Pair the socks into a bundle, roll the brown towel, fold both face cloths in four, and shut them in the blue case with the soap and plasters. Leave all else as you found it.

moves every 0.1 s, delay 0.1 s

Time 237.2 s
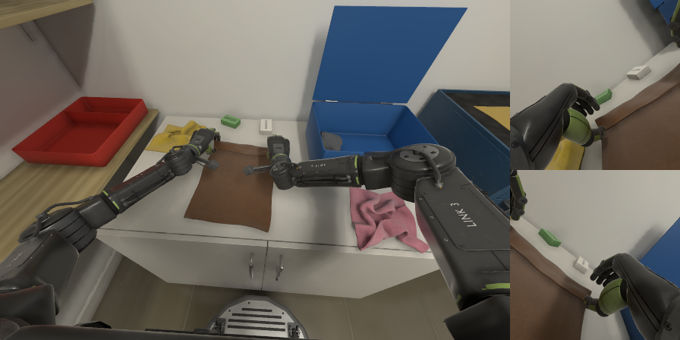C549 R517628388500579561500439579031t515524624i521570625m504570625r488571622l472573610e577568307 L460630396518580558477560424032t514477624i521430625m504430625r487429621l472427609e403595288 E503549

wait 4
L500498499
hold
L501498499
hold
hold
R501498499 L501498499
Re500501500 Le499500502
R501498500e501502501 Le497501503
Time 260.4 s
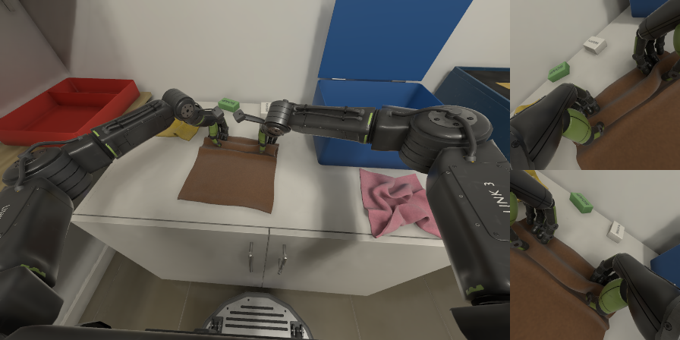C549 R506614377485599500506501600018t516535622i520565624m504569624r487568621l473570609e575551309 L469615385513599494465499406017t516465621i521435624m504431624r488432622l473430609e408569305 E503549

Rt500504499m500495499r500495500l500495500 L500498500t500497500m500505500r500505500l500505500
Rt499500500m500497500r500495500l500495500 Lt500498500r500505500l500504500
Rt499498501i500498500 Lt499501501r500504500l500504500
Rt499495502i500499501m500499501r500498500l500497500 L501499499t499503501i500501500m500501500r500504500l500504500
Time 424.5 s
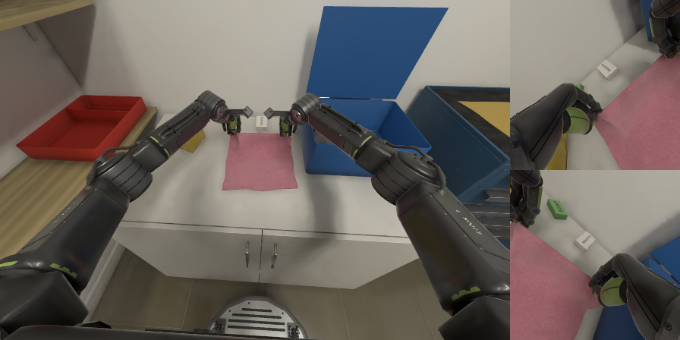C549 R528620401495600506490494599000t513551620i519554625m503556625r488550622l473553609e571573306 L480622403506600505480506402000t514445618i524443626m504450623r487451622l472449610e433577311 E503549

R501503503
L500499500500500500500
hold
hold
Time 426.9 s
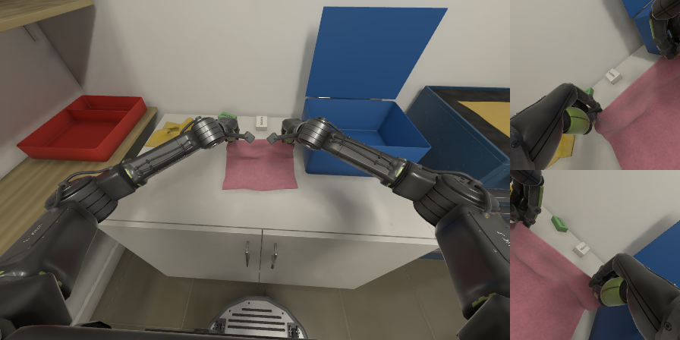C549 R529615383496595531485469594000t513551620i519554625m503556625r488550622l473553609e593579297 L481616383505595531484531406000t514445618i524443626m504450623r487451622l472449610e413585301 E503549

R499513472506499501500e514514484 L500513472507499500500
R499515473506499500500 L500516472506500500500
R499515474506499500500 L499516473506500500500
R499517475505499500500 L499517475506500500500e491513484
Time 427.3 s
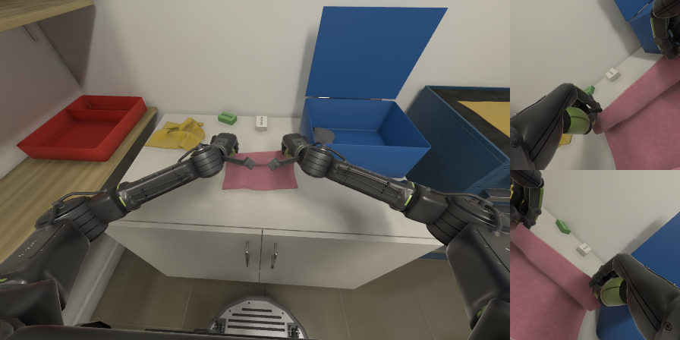C549 R528621372495592540484460590000t512551620i519554625m503556625r488550622l473553609e599585289 L480622371505592540486540410000t514445618i524443626m504450623r487451622l472449610e408593294 E503549

R500518476505500500500 L499518476505500500500e493512484
R499520476505500500500 L499520477504500500500e495513484
R499521477503500500500 L499521478503500500500
R499519480501500500500 L500519481502500500500
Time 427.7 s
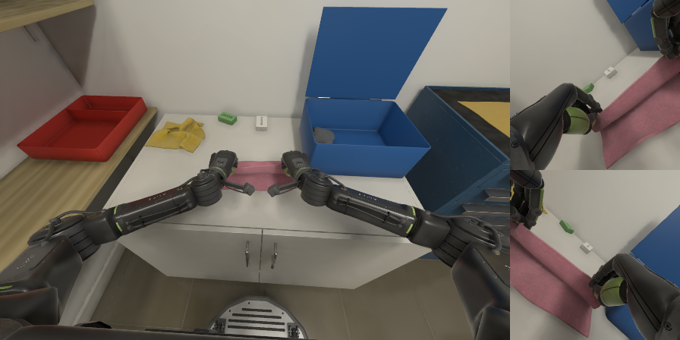C549 R528629362495588546484453587000t512551620i519554625m503556625r488550622l473553609e602593282 L480630362505588546486547413000t514445618i524443626m504450623r487451622l472449610e404599287 E503549

R500515484 L500516484
R500512488 L500512488
R500509492 L500508492
R500504496 L500504496
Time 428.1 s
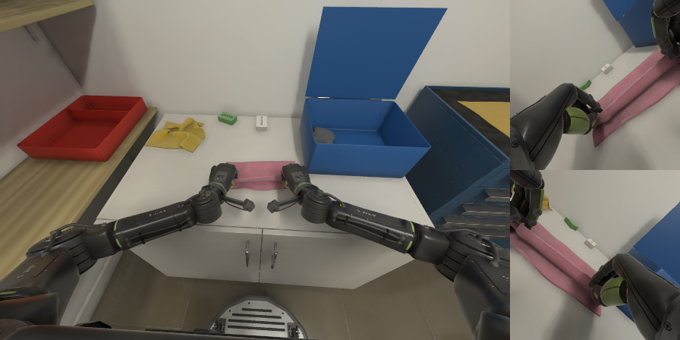C549 R528636356495588547484453587000t512551620i519554625m503556625r488550622l473553609e603598277 L480637356505588547486548413000t514445618i524443626m504450623r487451622l472449610e403603282 E503549

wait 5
R500499500
hold
L500499500
hold
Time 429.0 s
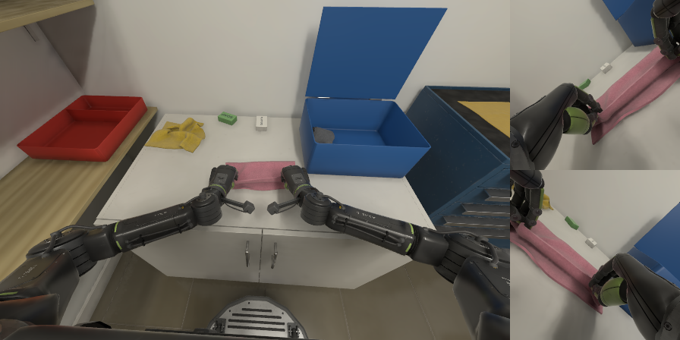C549 R528637356495588547484453587000t512551620i519554625m503556625r488550622l473553609e603598276 L480638355505588547486547413000t514445618i524443626m504450623r487451622l472449610e403604281 E503549

hold
R500499497502500500500 L500500498501500500500
R500501494503500500500 L500501496503500500500
R500503491503500500500e502503495 L500503494504500500500
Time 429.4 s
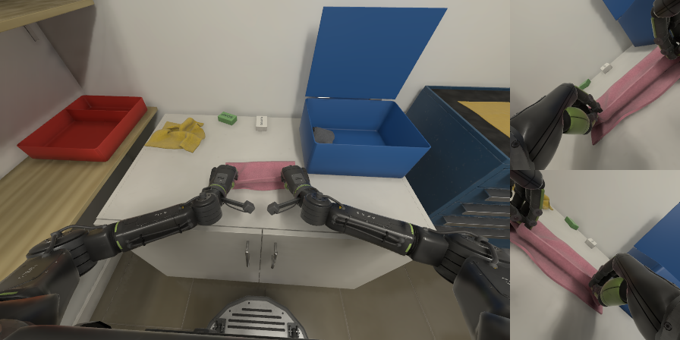C549 R528637356495588548484452586000t512551620i519554625m503556625r488550622l473553609e603599276 L480638355505588548486548413000t514445618i524443626m504450623r487451622l472449610e403604281 E503549

R499504489503500500500e502503494 L499504494503500500500
R499504489 L499505494502500500500
R500504491501500500500 L500504495
R500503493 L500503496
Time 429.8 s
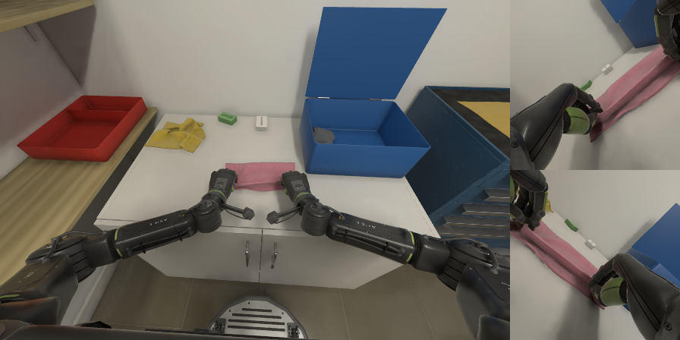C549 R528639352495586551484449584000t512551620i519554625m503556625r488550622l473553609e603600274 L480640354505586552485552416000t514445618i524443626m504450623r487451622l472449610e403606278 E503549

R500502495 L500501497
hold
hold
R500499499 L500499499
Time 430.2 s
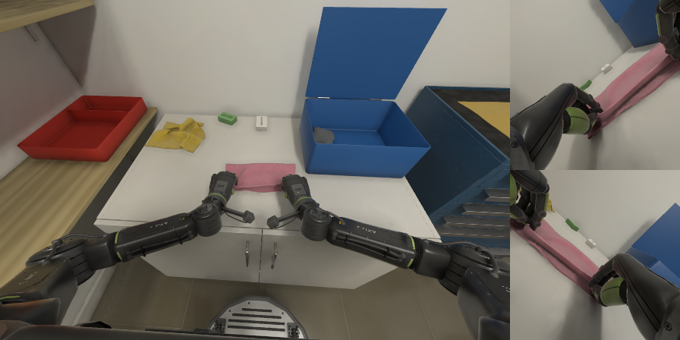C549 R528640350495586551484449584000t512551620i519554625m503556625r488550622l473553609e604601272 L480641352505585552485552416000t514445618i524443626m504450623r487451622l472449610e403606277 E503549

hold
Rt506520489
Rt505513494i501487495m502493497r500502500l500501500 Lt503491495i496516493m501502499r500499500l500499500
Rt503497501i501496499m501498499r500506500l500505500 L500499499499500500500t502508502i496506497m500496501r500493500l499493500
R500498498499500500500t502486504i501503500m501502499r500507500l499507500 Lt501519506i497499499m500492502l500492500
R500498498498500500500t502481504i500506500m500505499r500507499l500506500 L500498498499500500500t501523506i497497499m500490502r500490500l500490500
R500497498498500500500t502480504i501508500m501506499r500507500l500507500 L500497498498500500500t502528508i497494500r500492500l501494500
R499497498498500500500t501485502i501509501m501506500r500507500l500507500 L499496498497500500500t502533508i496495500m500489503r500493500l500494500
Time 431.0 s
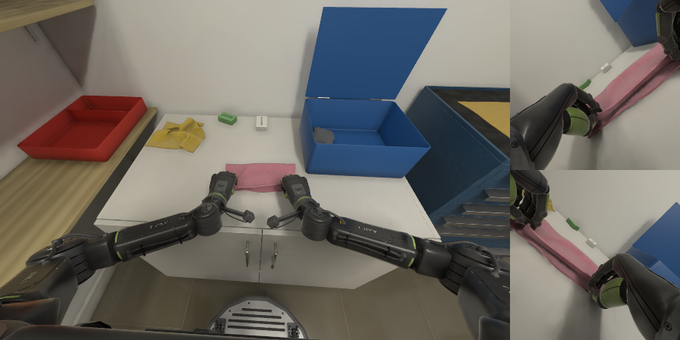C549 R528640350495586550484450585003t515540623i521557625m504559625r488557622l472559609e604601272 L480641352505586550485550415000t514447618i523441626m504449622r487443622l472441610e403606278 E503549

R499497498497500500500t500494500i500509500m501506500r500506500l500506500 L499497498497500500500t500516502i498495500m500492501r500494500l500494500
R500496498496500500500t499496500i500511500m500507500r500507500l500507500 L500497497496500500500t499503500i499495500m500492501r500495500l500494500
R500495497495500500500t499499500i500509500m500506500 L500496497495500500500t499499499i500494499m501491501r500495500l500495500
R500493496494500500500t500497500i500509500m500506500r500506500l500506500 L499492496494500500500t500500499i500495499m501490500r500495500l500495500
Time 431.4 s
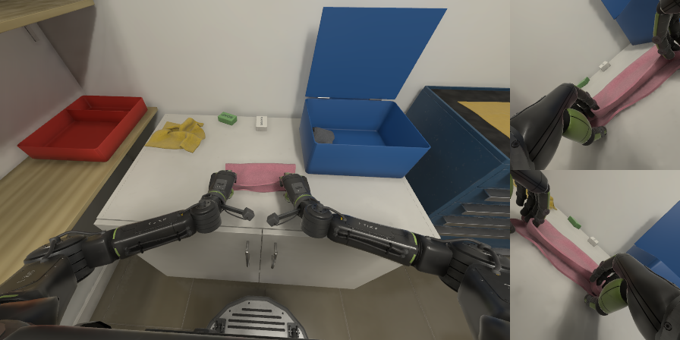C549 R528639349495589546484454587026t515527624i521568625m504569625r488565621l473567609e604600273 L480640351505589546486546412027t515477625i520433626m504436625r487435621l472433610e403605279 E503549

R500486494491500500500r500503500 L498486494491500500500i500496499m501491500r500496500l500496500e496488510
R500480493489500500500t500497500i499504500r500503500 L497480492489500500500t500502499i500498499m501492500r500497500l500497500e495484513
R500478496489500500500 L496478495489500500500t500501500
R500478500490500499500i499500500m500499499 L495478500490500500500i500502500m500496501
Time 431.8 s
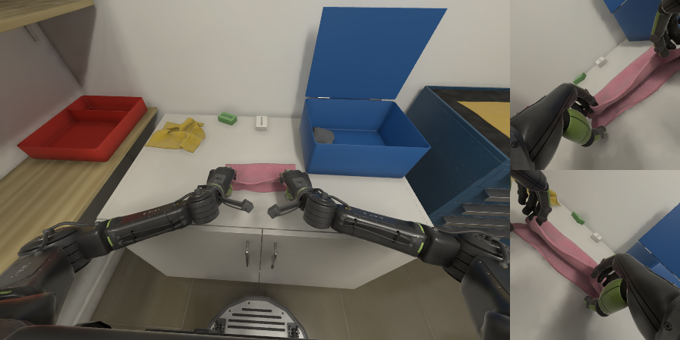C549 R528634346494594534484465592037t515524624i521576625m504575625r488571622l473573609e605595277 L479635349505594535486535407036t515477624i521425625m504427625r487429622l472427610e401600282 E503549

R500480504491500499500i500499501m500498500 L494480504491500500500i500504500m500498501
R500483506493500500500t500502500i500502501m500501500r500499500l500499500 L494482506493500500500t500498500i500499501m500497501
R501486507495500500500t501508499i500498500m500499500 L495486507495500500500t500492499i500502500m500501500r500501500
R501490505t500502500r500498500l500498500e499490508 L496490505497500500500t500498500i500501500m500501500l500501500
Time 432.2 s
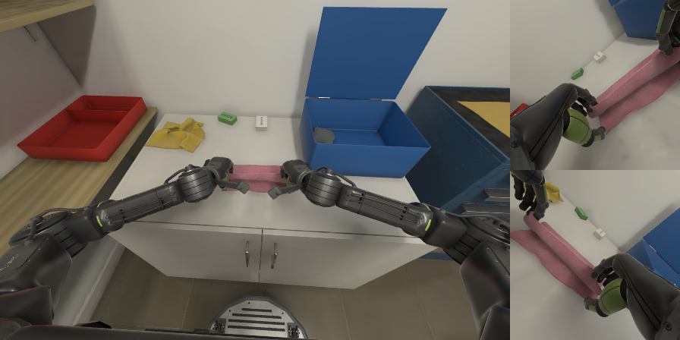C549 R527626347495598522484478596037t515523624i521576626m504575625r488572622l473573609e605589282 L477627350505597522486522404037t515477624i521425625m504424625r487429622l472427610e400594287 E503549

R501494502499500500500t500506498i500495499m500497499r500498500 Lt500494498i500505499m500503499r500502500
Rt499495500i500496500m500497500r500501500l500502500 L499498500t500505500i500504500m500504500r500499500l500499500
Lm500504500
Lt500506501i499503500
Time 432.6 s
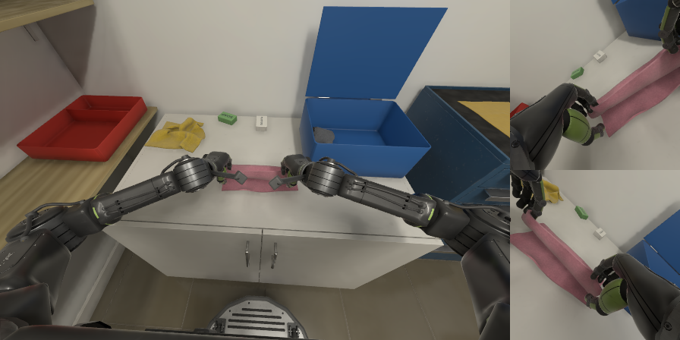C549 R528623349495598519484481597029t515528623i521572625m504573625r488570622l473572609e605586284 L476624351505598519486520403029t515472623i521427625m504427625r487430622l472427610e400593288 E503549

Li499502500
hold
R500500499
hold
hold
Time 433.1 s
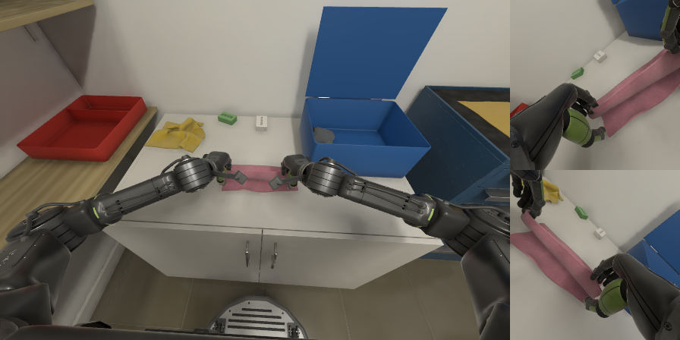C549 R528623349495598519484481597033t514523624i521570625m504572625r488572622l473574609e605586284 L476624351505598519486520403033t515478624i521429625m504430625r487428622l472426610e400593288 E503549

Ri499500500 Lm500499500
Ri499501500
Li500500501
R500501500499501500500 L500500499499500500500
R500504502498501500500m500499500 L500504500498500500500
R501508503497501500500 L500508500497501500500i500501499m500499500
R501512503496501500500 L501512500496501500500
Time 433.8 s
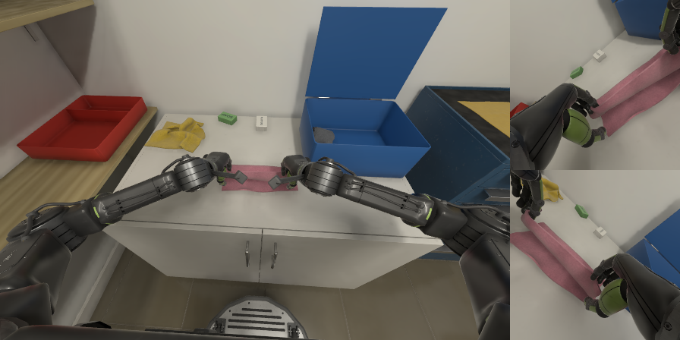C549 R528625349495598517484482597034t514523624i521571625m504572625r488572622l473574609e604587285 L476625351505598518486518403034t515478624i521429626m504429625r487428622l472426610e400593288 E503549

R501515502495500500500 L501514499495500500500
R500516501494500500500 L500516499494500500500
R500516499494500500500 L500517497493500500500m500499501e502500501
R500516498494500500500 L500516495494500500500
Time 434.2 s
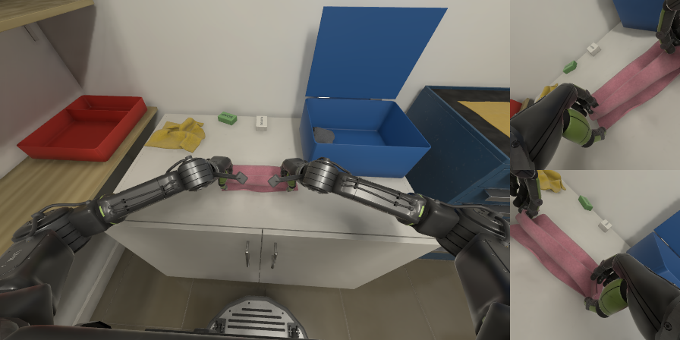C549 R528631350495599510485489598034t514523624i521571625m504572625r488572622l473574609e603588285 L476632351505599510485511402034t515478624i521429625m504429625r487428622l472426610e401594288 E503549

R500515496495501500500i500501501 L501514493495500500500
R500513493496501500500 L501513491496500500500
R500509492498500500500 L500509492
R500505493 L499506493
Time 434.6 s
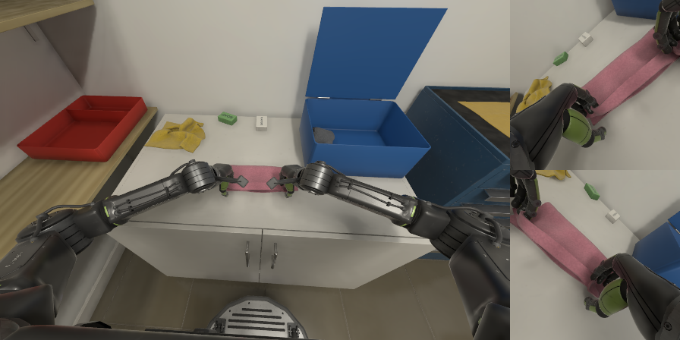C549 R528638348495600502485497599034t514523624i521571626m504572625r488572622l473574609e601590285 L476639348505600502485503401034t515478624i521429625m504428626r487428622l472426610e402595288 E503549

R500503495 L499503495500500500500
R501502497
Ri501500499m501498500
Lm500500499
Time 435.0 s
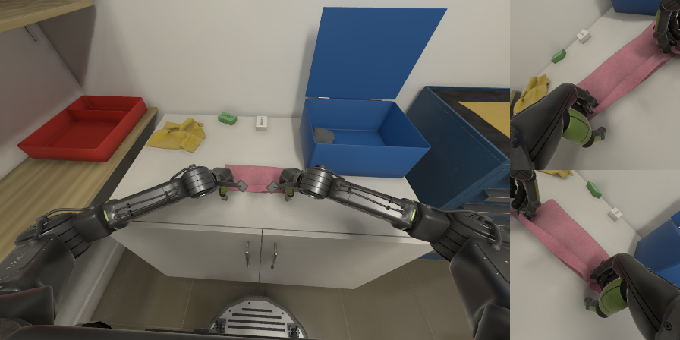C549 R528640347495600502485497599034t514523624i521572626m504572625r488572622l473574609e602591284 L476641347505600502485502401034t515478624i521429625m504428626r487428622l472426610e401596287 E503549

Ri500499499
Rm500499500 Li499501499
hold
L499499499
Rm499500500 L496499499
L493499499i500500501m500499501
L491499499
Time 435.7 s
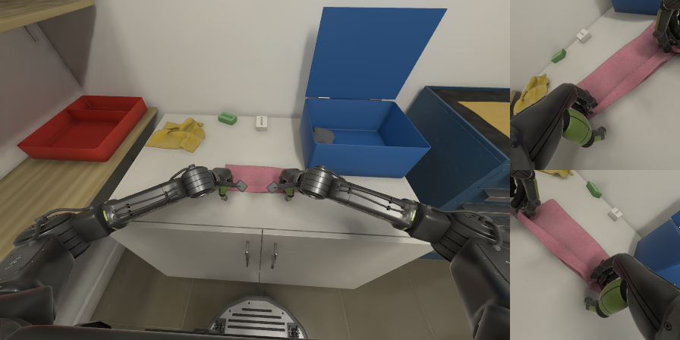C549 R528640347495600502485497599034t514523624i521572625m504571625r488572622l473574609e602591284 L475641346505600502485502401034t515478624i521429625m504429625r487428622l472426610e401596286 E503549

L488499500
L486499500
Ri499499501 L486498499i499504499
Ri498499501 L485498499
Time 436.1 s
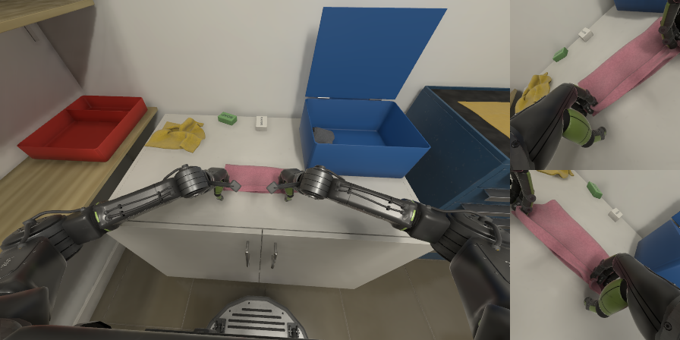C549 R527640347494600502485497599034t514523624i522572625m504571625r488572622l473574609e601591284 L471641346505600502485502401035t515478624i522426626m504429625r487428622l472426610e398595284 E503549

Ri498498500 L485497500i498505499
R503500500499501499500 L486497500i498506499
Ri498498499m501499499 L488497500i497506499m500498500
L489498500i497507499
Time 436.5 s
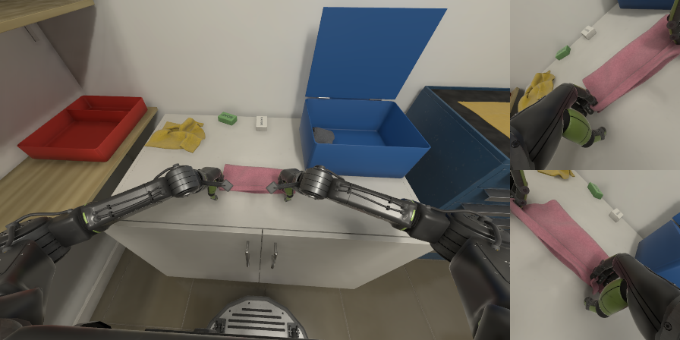C549 R527640346494600501484498599034t514523624i522572626m504572626r488572622l473574609e601591284 L467640346506600502484502401035t515478624i522426626m504429625r487428622l472426610e394593282 E503549

Ri497498499 L492498500
Ri497498500 L494499500i497508498
Li497509498m501498501
Ri496498500m500499500 Li496510498
hold
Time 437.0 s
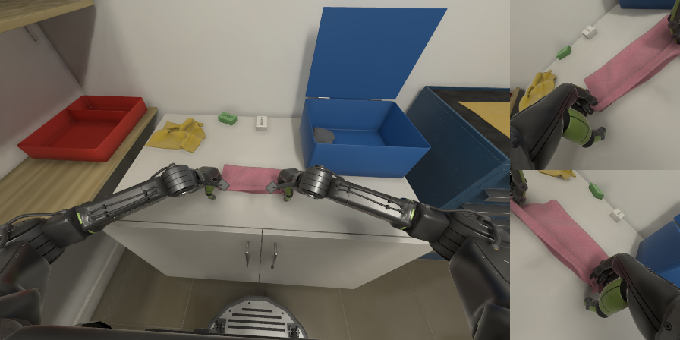C549 R526640346494600501484498599034t514523624i522572626m504572625r488572622l473574609e601591284 L466639346506600502484503401035t515478624i522426626m504429625r487428622l472426610e393592281 E503549

R505499500i496497499 L496498500i496510498m501497501
R505497501 L498497501i497510498
R504496501 L501496501i497511498
R503495501m500499500 L502495501500499501500
R503495500 L502495500
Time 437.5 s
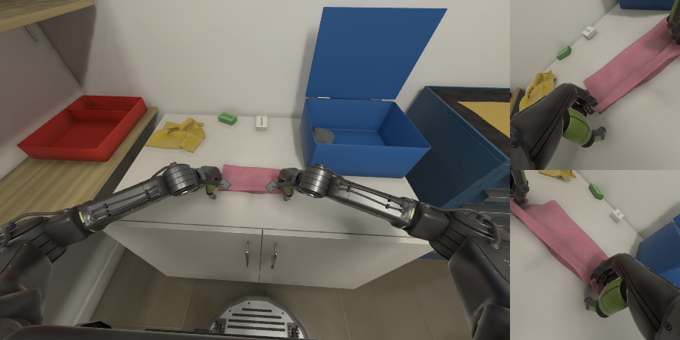C549 R526639346494600501484498599034t514523624i521571625m504571625r488572622l473574609e601591285 L467639346506600501484502401034t515478624i521428626m504430625r487428622l472426610e394592282 E503549

Lm501495501
hold
Ri499498500
Ri499499500 Lm501494501
R503499501 Lt500501500i501498500m500499500
Lt500508502i500489502m500508495r500505498l500501499
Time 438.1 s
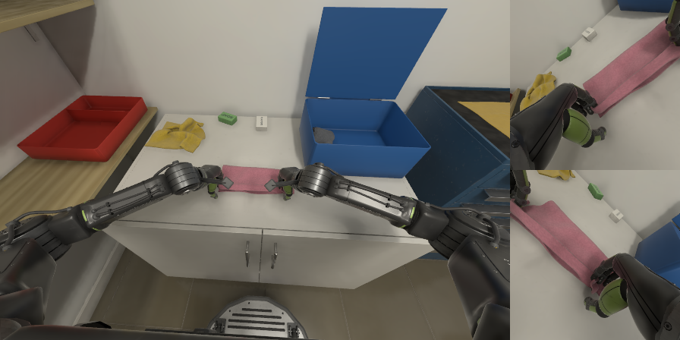C549 R526638346495600501484498599033t514523624i520570625m504571625r488572622l473574609e601590285 L468638347505600501484502401033t515478624i520429625m504430625r487428622l472426610e395592283 E503549

Ri499499499 Lt500520502i497478502m501522478r501519486l503515495
L498499500t500528499i495476499m502524462r502529467l506530481
Rm500501500 Lt500525497i495479496m500514462r502525454l506531464
Ri500501500 Li498487496m500505475r502510463l504518460
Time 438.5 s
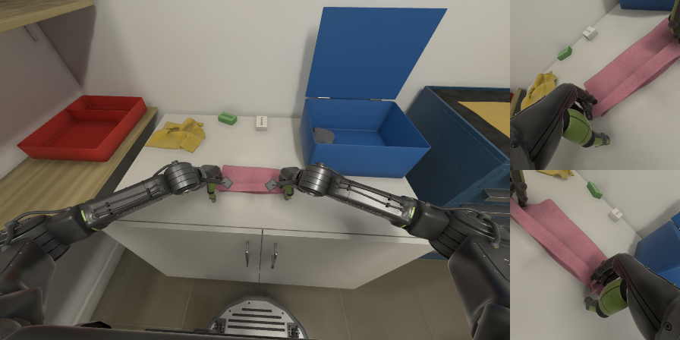C549 R527638347495600501485499599032t514523624i520570625m504570625r488572622l473574609e601590285 L467638347505600501485502401052t515497626i519407628m505452602r488449605l476444603e394592283 E503549

Ri501501500 Li498492497m501502491r501501480l501505472
Lm501501494
Lr500500498l500499497
Ri500500501 Lr500500499l500500499
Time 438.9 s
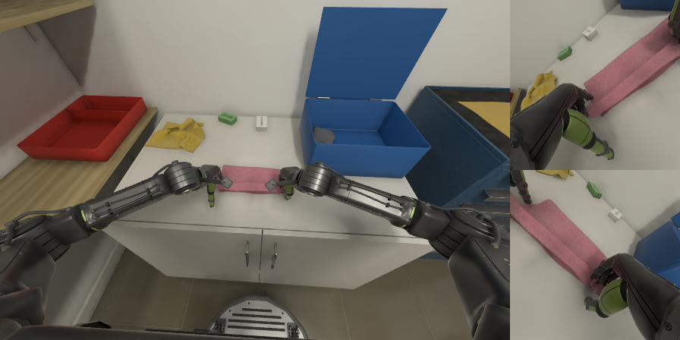C549 R527638347495600501485498599033t514523624i521571625m504571625r488572622l473574609e601590285 L467638347505600501485502401069t515512623i515398625m506457577r490460568l479462562e394592283 E503549

Lr500500499l500499499
Ri500500501
Lt500499500i500497499
hold
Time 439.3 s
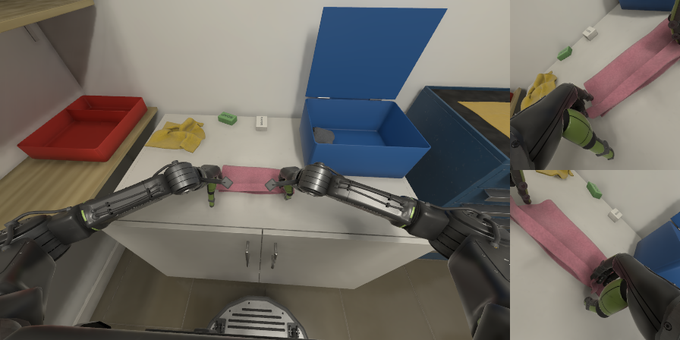C549 R527638347495600501485498599034t514523624i521571626m504572625r488572622l473574609e601590285 L467638347505600501485502401069t515512623i515399625m506457574r490460566l479461560e394592283 E503549

Ri500501500 L501499500t500497501i500499500
L502500500
Rm501500500 L503500500t500496501i500502500
L503500500t500494501i500503501l500500499
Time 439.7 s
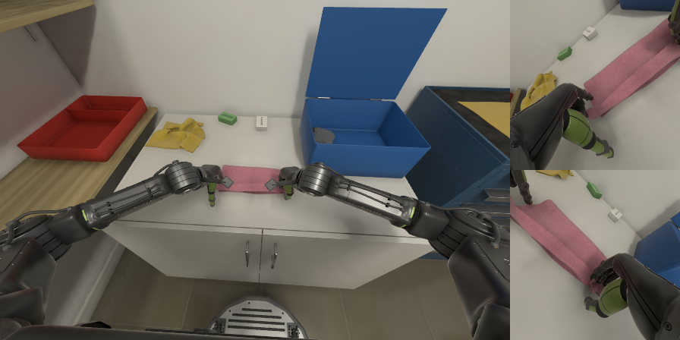C549 R527638347495600501485498599034t514523624i521571626m504572625r488572622l473574609e601590285 L467638347505600501485502401067t515509624i515398625m506457574r490460566l479461560e395592283 E503549

Ri501501499 L503500501t500499500i500501500
L503500501t500499500i500503500
L503500501t500495501i500508501m500500498r500500498l500500499
L502500500t500496500i500499499m499500500r499500500l501500500
